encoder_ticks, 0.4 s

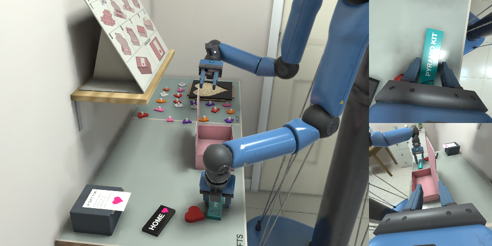R joints 27 0 101 69 -113 90, 424 -178 209, 12 91 -40, 99 -11 4, 40. L joints 26 0 88 18 -100 58, 387 286 17, -6 -37 -93, -99 14 0, 52. Torso joints 771. Base. Camera 443 1093 704, 5 -88 -47, -100 -6 1
2359,2052,3198,2832,766,3076,40,2339,2051,3045,2256,907,2703,52,771,0,0,2048

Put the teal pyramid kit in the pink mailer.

2359,2052,3198,2832,766,3076,40,2339,2051,3044,2256,908,2703,46,771,0,0,2048
